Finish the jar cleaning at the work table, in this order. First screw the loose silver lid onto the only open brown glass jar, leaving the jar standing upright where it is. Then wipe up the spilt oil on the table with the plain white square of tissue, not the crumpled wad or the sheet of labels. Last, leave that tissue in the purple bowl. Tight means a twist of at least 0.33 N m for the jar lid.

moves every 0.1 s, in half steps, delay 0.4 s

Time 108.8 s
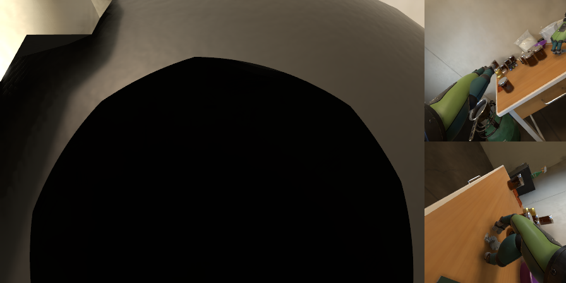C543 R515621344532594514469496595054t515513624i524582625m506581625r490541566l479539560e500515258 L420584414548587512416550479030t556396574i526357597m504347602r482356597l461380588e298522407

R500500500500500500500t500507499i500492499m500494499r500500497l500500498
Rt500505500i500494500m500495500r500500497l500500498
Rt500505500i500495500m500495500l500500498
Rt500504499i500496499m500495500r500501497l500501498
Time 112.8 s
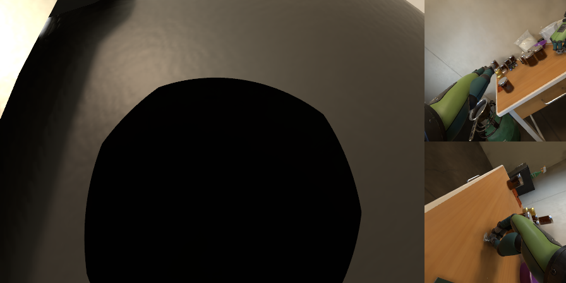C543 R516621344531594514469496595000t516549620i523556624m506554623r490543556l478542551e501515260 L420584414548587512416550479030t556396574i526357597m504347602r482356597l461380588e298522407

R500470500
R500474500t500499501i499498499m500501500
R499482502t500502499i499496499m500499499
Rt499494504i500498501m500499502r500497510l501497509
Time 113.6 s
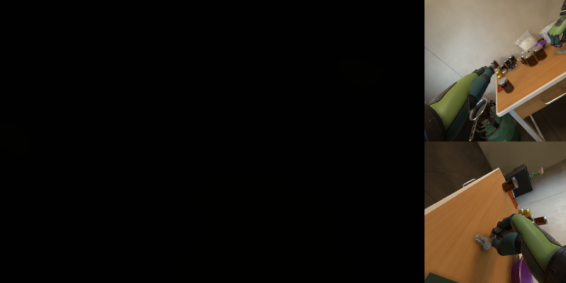C543 R516613344531594515469496595000t516548621i523557625m506554623r490543556l478541551e502508257 L420584414548587512416550479030t556396574i526357597m504347602r482356597l461380588e298522407

R498500501503522505500t500484500i500513500m500515500
R498500499504532507500t500482500i500517500m500517500
R500500500503540509500t500481500i500518500m500518500
R502500499503544509500t500481500i500518500m500518500
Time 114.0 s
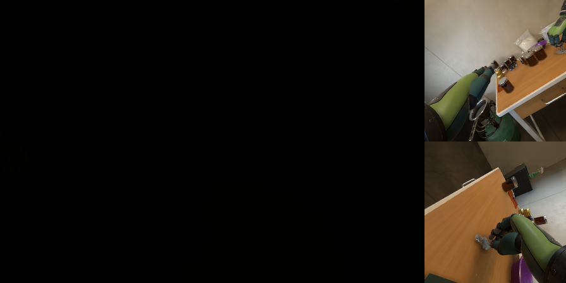C543 R516613344532594514471496595000t515541624i523555625m506554625r490540565l479539559e502509256 L420584414548587512416550479030t556396574i526357597m504347602r482356597l461380588e298523407

R504498501505544510500t500484500i500516500m500516500
R502498501505544510500
R502498501504544507500
R500500500504544507500i500501500e470542497
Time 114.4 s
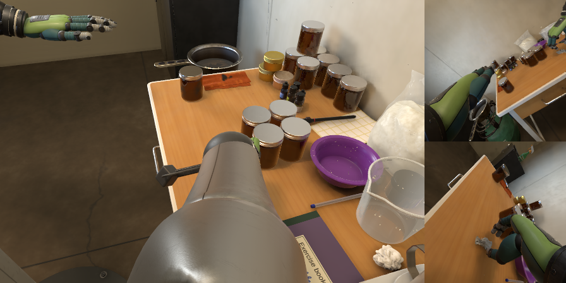C543 R515613344528596508496492600041t515519625i523575625m506575625r490540566l479539560e496523246 L420584414548587512416550479030t556396574i526357597m504347602r482356597l461380588e298523407

R500500500505544510500
R501498502505542510500
R501498502503542509500
R499500502503542509500
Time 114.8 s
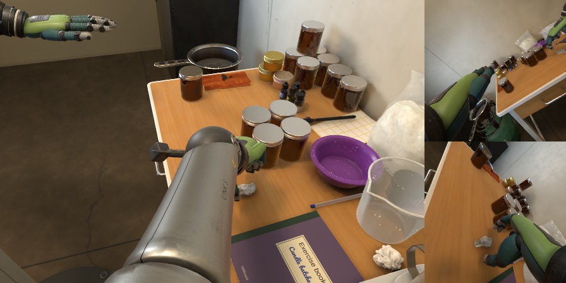C543 R516612344522597503531490595066t515506625i523588625m506588625r490540566l479539560e487536241 L420584414548587512416550479030t556396574i526357597m504347602r482356597l461380588e298523407

R500500500503544509500
R502500501503544509500
R502500501503542509500
R501500498503542509500e487518523
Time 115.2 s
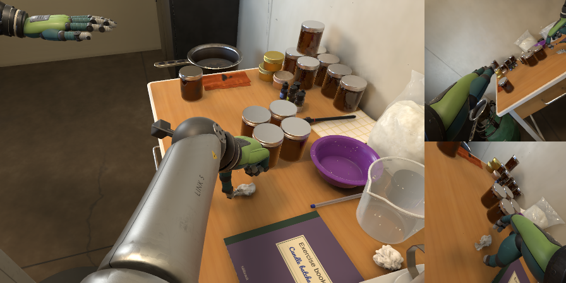C543 R516612344515599500560491579067t515506625i523588625m506588625r490540566l479539560e482543242 L420584414548587512416550479030t556396574i526357597m504347602r482356597l461380588e298523407

R502500501503542509500
R504506501502534507500
R501516502501524504500
R505524506501514502500
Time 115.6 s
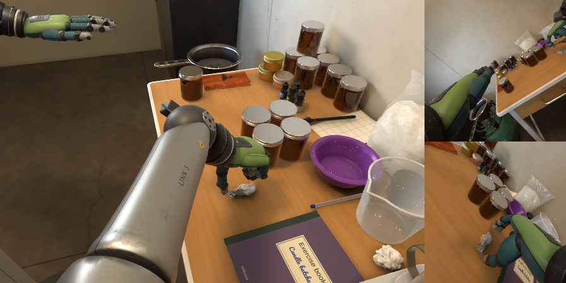C543 R516612344507600500583494555067t515506625i523588625m506588625r490540566l479539560e477549246 L420584414548587512416550479030t556396574i526357597m504347602r482356597l461380588e298522407

R506530508
R506532508
R505528506
R503516503
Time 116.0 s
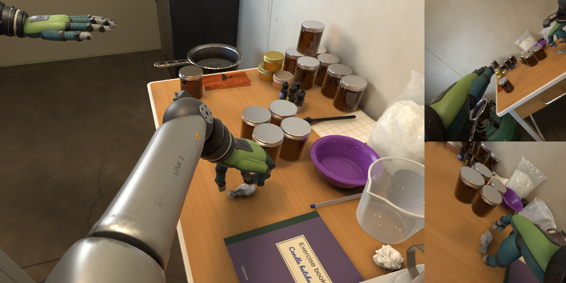C543 R516615344502600501594498534067t515506625i523588625m506588625r490540566l479539560e474553251 L420584414548587512416550479030t556396574i526357597m504347602r482356597l461380588e298522407

hold
hold
hold
R499504502
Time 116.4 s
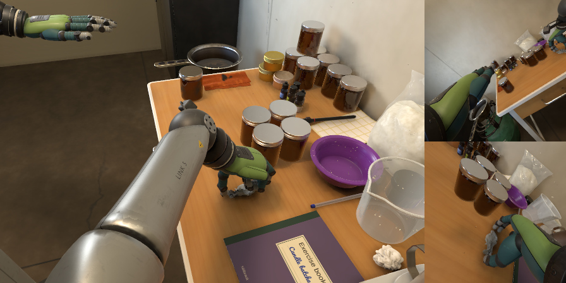C543 R517621346502600501594498534067t515506625i523588625m506588625r490540566l479539560e472555255 L420584414548587512416550479030t556396574i526357597m504347602r482356597l461380588e298522407

R496508505
R496510505
R499508502
Rt501500500
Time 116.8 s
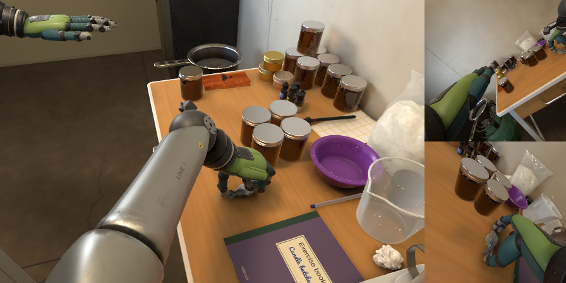C543 R517621346502600501594498534067t515506625i523588625m506588625r490540566l479539560e472555255 L420584414548587512416550479030t556396574i526357597m504347602r482356597l461380588e298522407

R499508498
hold
Rt502501500
hold
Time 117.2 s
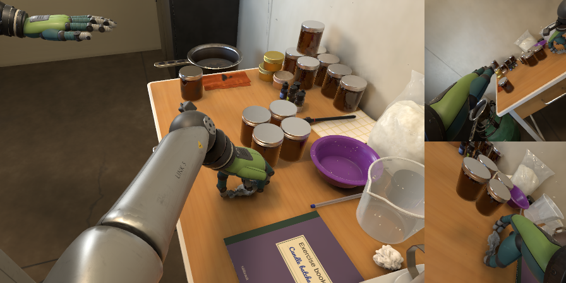C543 R517622347501600501594498534068t514505624i523588625m506588625r490540566l479539560e472555256 L420584414548587512416550479030t556396574i526357597m504347602r482356597l461380588e298522407

hold
R499510498t502503500i500497500m500497500
Rt502513500i500494500m500494499r500500499l500500499
Rt502526498i499488500m500488499r500500497l500500497
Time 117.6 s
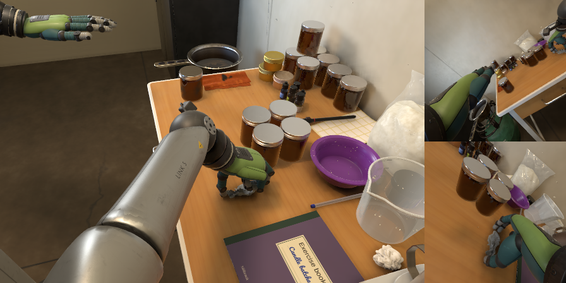C543 R517622347501600501594498534068t514505624i523588625m506588625r490540566l479539560e472555256 L420584414548587512416550479030t556396574i526357597m504347602r482356597l461380588e298522407

Rt503534495i499485499m500485498
R502508499m500488498r500500497l501500497
Rt501515497i500490499m500491499r500500497l501501498
Rt499499501i500493499m500496500l501500498
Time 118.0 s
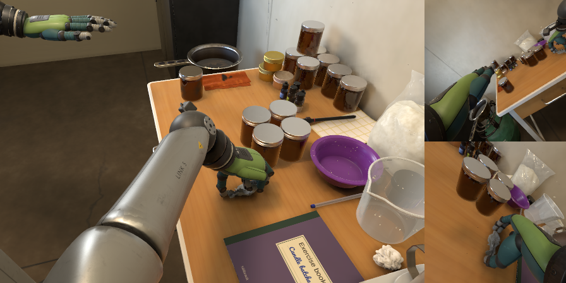C543 R517622347501600501594499534063t514506624i523584625m506584625r490540566l479539559e472555256 L420584414548587512416550479030t556396574i526357597m504347602r482356597l461380588e298523407

Rt499491503i500498500m500501501r500500499l501500500
Rt499483504i501506501m500507502r500500502l500500502
R497506497t499480503i501510501m500510502l500499503
Rt499481502i501510501m500509501r500500502
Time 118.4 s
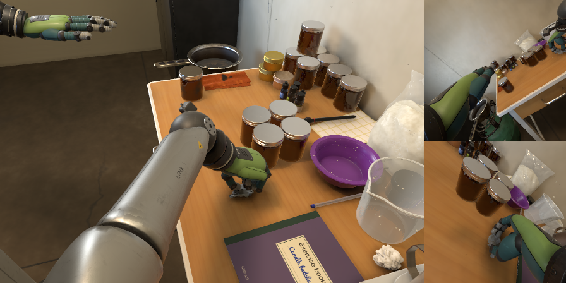C543 R517622347502600501594498534018t517537620i523571625m506570623r490540561l479540555e472555256 L420584414548587512416550479030t556396574i526357597m504347602r482356597l461380588e298523407

Rt499482501i500507500r500500502l500500502
Rt500484501i500502500m500502500r500500502l500500502
Rt500486501r500500502
Rt500495501i500497500m500497500
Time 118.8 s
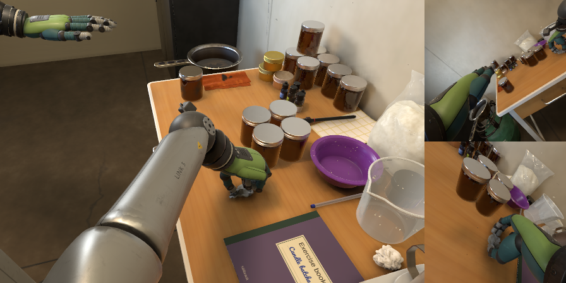C543 R517622347502600501594498534037t515525623i524577625m506577625r490540563l479539557e471555256 L420584414548587512416550479030t556396574i526357597m504347602r482356597l461380588e298523407

R497510497t500505500i500498500m500498500
Rt501517498i499494499m500495499r500500498l500501498
Rt502527495i499490499m500491498r500500497l501500497
Rt503528494i499489498m500490497l501500497
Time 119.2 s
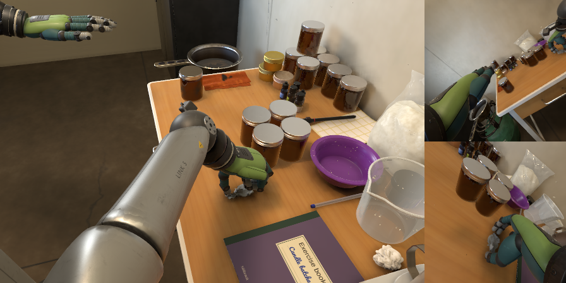C543 R517622347502600501594498534052t515513624i524581625m506580625r490540565l479539559e472555256 L420584414548587512416550479030t556396574i526357597m504347602r482356597l461380588e298523407

Rt503532489i499484497m500485496r500500497l501500497
Rt501516495i499487498m500489498r500500497
R499508498t500501501i500494500m500495500l500500498
Rt499490506i501501501m500500502r500500497l500500498
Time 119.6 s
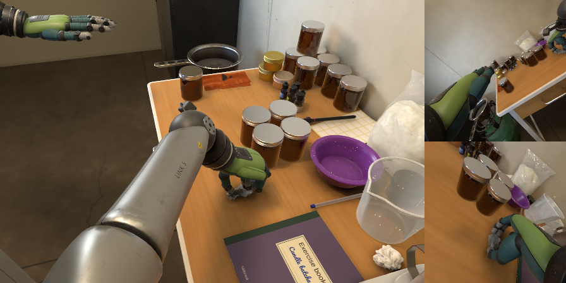C543 R517622347501600501594499534027t516531622i523573625m506573624r490540563l479539557e472555256 L420584414548587512416550479030t556396574i526357597m504347602r482356597l461380588e298522407

R499508498t498471508i502513503m500511504r500500505l500500504
R500500500500500500500i502516503m500511503
Rt498478504i502518503m500511503
Rt499484502i501509501l500500502
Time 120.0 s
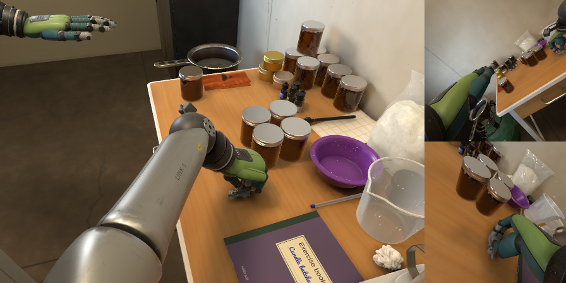C543 R517623347502600501594498534000t517548617i522560623m506561622r491540560l479539555e471555256 L420584414548587512416550479030t556396574i526357597m504347602r482356597l461380588e298522407

Rt499486502i499499500m500501500
Rt500487502i499495500
Rt500489501
Ri500497500
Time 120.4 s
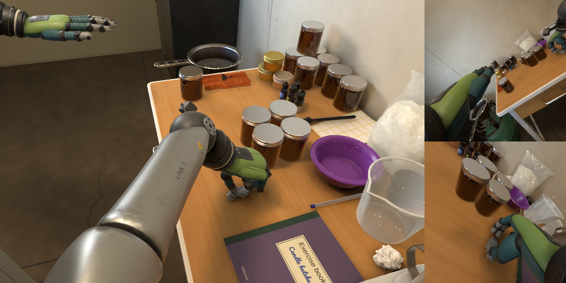C543 R518622347502600502594497533033t515527623i525577626m506573625r491540565l479539559e471555256 L420584414548587512416550479030t556396574i526357597m504347602r482356597l461380588e298522407

hold
hold
hold
Rt500495501
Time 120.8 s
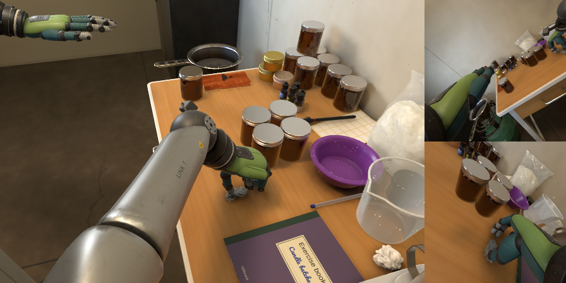C543 R518622347502600502594498534038t515520624i524573626m506573625r491540566l479539559e472555256 L420584414548587512416550479030t556396574i526357597m504347602r482356597l461380588e298522407

Rt500496501
hold
Rt500496501
Rt500497501
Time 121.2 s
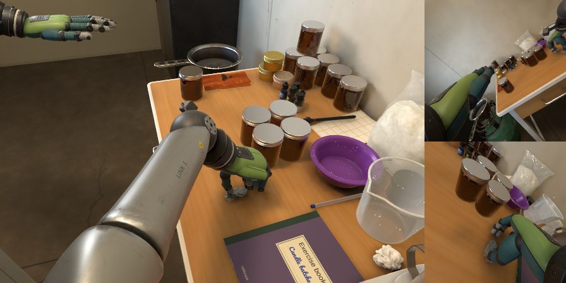C543 R518622347502600501594498534039t515518624i524572626m506573625r491540566l479539559e472555256 L420584414548587512416550479030t556396574i526357597m504347602r482356597l461380588e298522407

R499504498t500495500i500502499m500502500
R498486499498498499500
R498466501497494497500i500502500
R494464500490482486500t500501500
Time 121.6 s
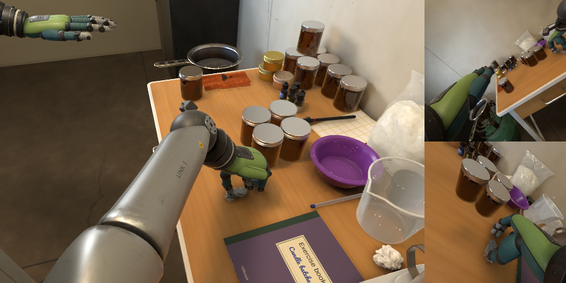C543 R518621347502600501594498534038t515519625i524572626m506573625r491540566l479539559e472555256 L420584414548587512416550479030t556396574i526357597m504347602r482356597l461380588e298523407

R488480498481470480500t500504500
R484490497478464476500
R484494497478462476500
R482494497478460476500e516486490
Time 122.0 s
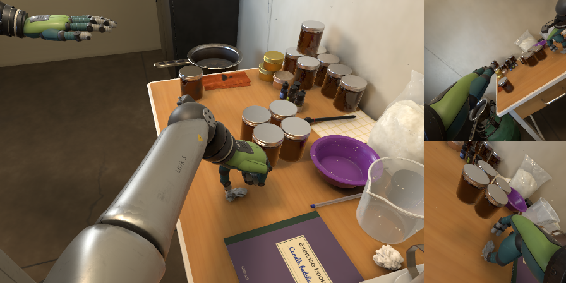C543 R517617347504600499593497537045t515514625i524574625m506575625r491540566l479539559e473554256 L420584414548587512416550479030t556396574i526357597m504347602r482356597l461380588e298523407

R482494497478460476500t500501500e516484490
R485494495478462476500e514486490
R483496495478462476500e511488491
R482496497478462476500e511488491
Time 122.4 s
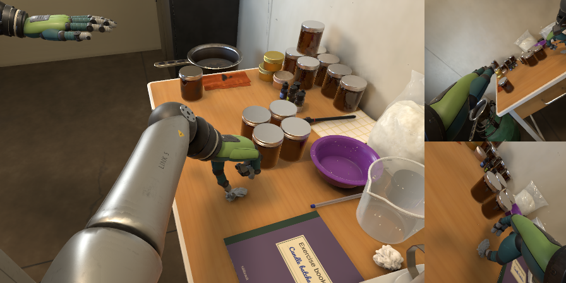C543 R514615346524596487578489562041t515518625i524575626m506575625r491540566l479539559e475552253 L420584414548587512416550479030t556396574i526357597m504347602r482356597l461380588e298523407

R483496495478462476500e512486489
R483496493478462476500
R485496495478464476500
R487498494481468480500
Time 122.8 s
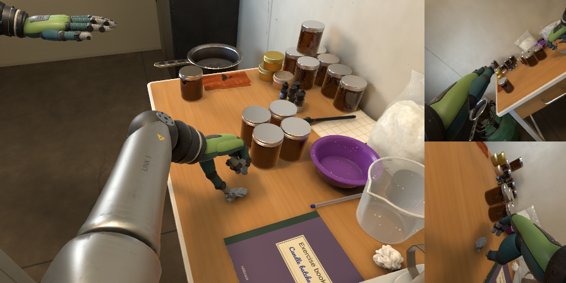C543 R511613345546587481554489584041t515519625i524575626m506575625r491540566l479539559e478549251 L420584414548587512416550479030t556396574i526357597m504347602r482356597l461380588e298522407

R489498495486476485500
hold
R500500500499496498500
hold
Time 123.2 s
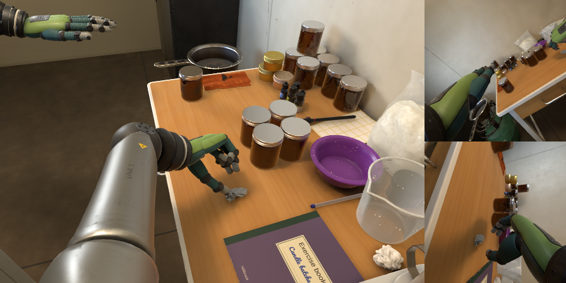C543 R509612344566573483527497596041t515519625i524575626m506575625r491540566l479539559e480546249 L420584414548587512416550479030t556396574i526357597m504347602r482356597l461380588e298522407

hold
hold
Rt500497500i499504501m500495498
Rt500488501i497515502m499481487
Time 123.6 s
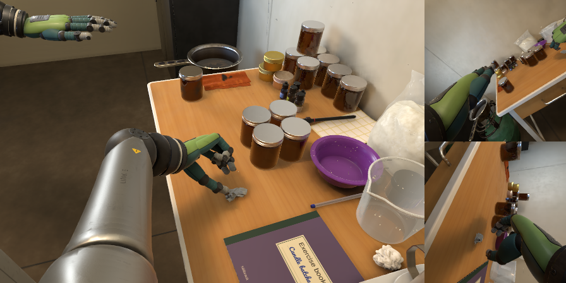C543 R508611343571569486519501598041t515519625i524575626m506575625r491540566l479539559e481545248 L420584414548587512416550479030t556396574i526357597m504347602r482356597l461380588e298522407

Rt500477500i495524500m499473471
Rt501473498i495525497m500476456
Rt500480497i494516496m501487467
Rm501499482
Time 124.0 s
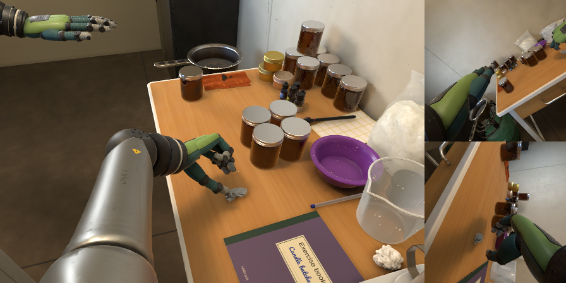C543 R508611343571569486519501598042t515518625i523577626m506572624r491540566l479539559e481545247 L420584414548587512416550479030t556396574i526357597m504347602r482356597l461380588e298522407

Rt500496499m500500492
Rm500500496
hold
hold
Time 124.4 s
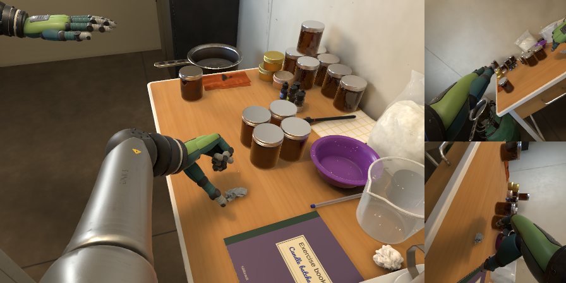C543 R508611343571569486519501598069t515490623i517604624m506543580r491540566l479539559e481545247 L420584414548587512416550479030t556396574i526357597m504347602r482356597l461380588e298523407

hold
hold
hold
hold
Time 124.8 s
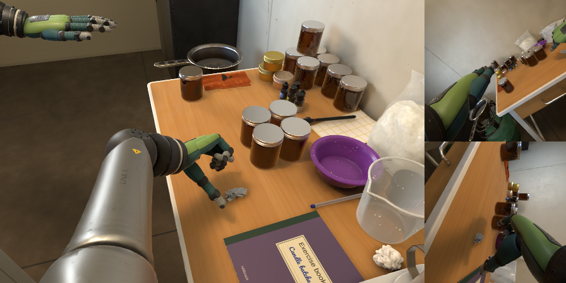C543 R508611343571569486519501598072t515487623i515605624m506544575r491540566l479539559e481545247 L420584414548587512416550479030t556396574i526357597m504347602r482356597l461380588e298523407

hold
hold
hold
hold
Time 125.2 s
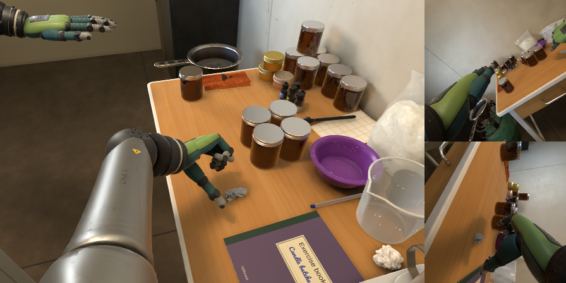C543 R508611343571569486519501598072t515487623i515605624m506544575r491540566l479539559e481545247 L420584414548587512416550479030t556396574i526357597m504347602r482356597l461380588e298523407

hold
hold
hold
hold
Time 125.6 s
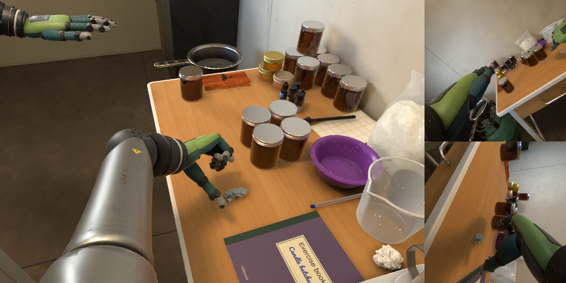C543 R508611343571569486519501598072t515487623i515605624m506544575r491540566l479539559e481545247 L420584414548587512416550479030t556396574i526357597m504347602r482356597l461380588e298523407

hold
hold
hold
hold
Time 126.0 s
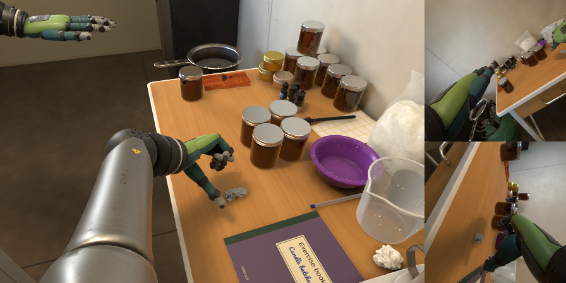C543 R508611343571569486519501598072t515487623i515605624m506544575r491540566l479539559e481545247 L420584414548587512416550479030t556396574i526357597m504347602r482356597l461380588e298523407

hold
hold
hold
hold
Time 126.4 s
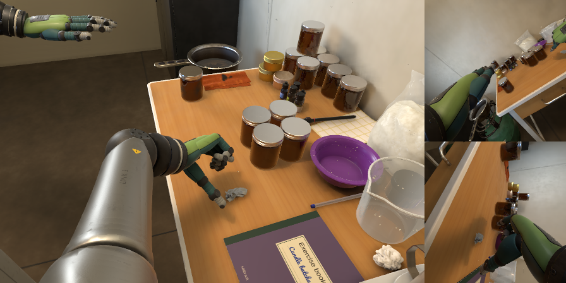C543 R508611343571569486519501598072t515487623i515605624m506544575r491540566l479539559e481545247 L420584414548587512416550479030t556396574i526357597m504347602r482356597l461380588e298523407

hold
hold
hold
hold
